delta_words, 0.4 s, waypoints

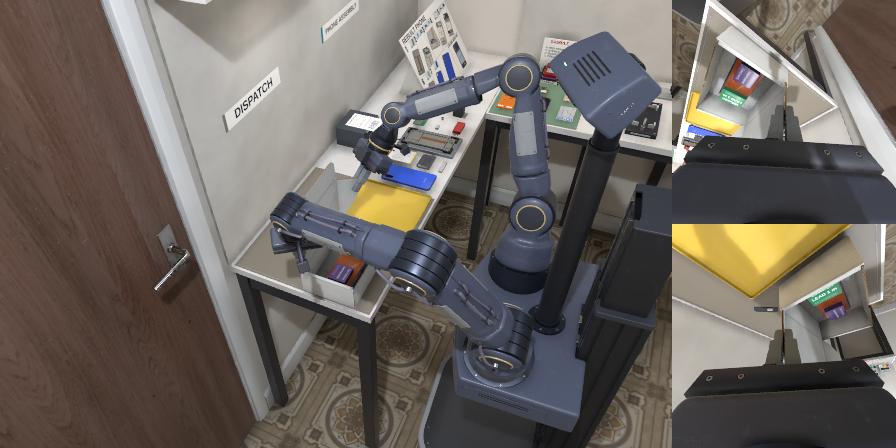R -15 973 1147, -52 81 -28, 48 0 -88, 2. L -154 952 886, -5 93 37, -99 0 -13, 2. Base. Camera 1137, -5 70 72, 100 7 0

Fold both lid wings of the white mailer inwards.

R right 6 near 17 cw 17 close 2 L right 14 away 4 ccw 18 close 2 B500500500
